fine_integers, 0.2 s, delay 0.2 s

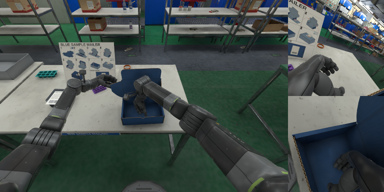R 512 8 830, -42 -33 -85, 66 53 -53, 44, tips 15 16 124, 21 75 125, 4 76 125, -12 78 122, -27 79 109. L 654 187 953, 4 -90 -43, -100 -4 0, 46, tips 15 -16 125, 21 -77 126, 4 -78 126, -13 -78 122, -28 -80 109. Base. Head 0 46. Camera 74 0 1446, 69 0 -72, 0 -100 0
51237,796,83028,-12223,-25267,7292,4393,1477,1639,12447,2082,7457,12516,429,7606,12493,-1248,7772,12167,-2745,7927,10950,65446,18737,95277,15634,-15001,9971,4624,1494,-1624,12459,2110,-7728,12560,358,-7769,12580,-1253,-7776,12173,-2777,-7960,10932,0,0,0,-12,8028

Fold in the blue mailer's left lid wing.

51016,693,82184,-12309,-25117,7444,6241,1548,1660,12448,2172,9660,12417,316,9137,12698,-1247,7792,12170,-2739,7944,10948,60673,16426,95135,15455,-15469,10673,4632,1511,-1642,12488,2106,-7765,12559,362,-7774,12576,-1250,-7731,12176,-2765,-7903,10929,9,1,-2,-17,8028
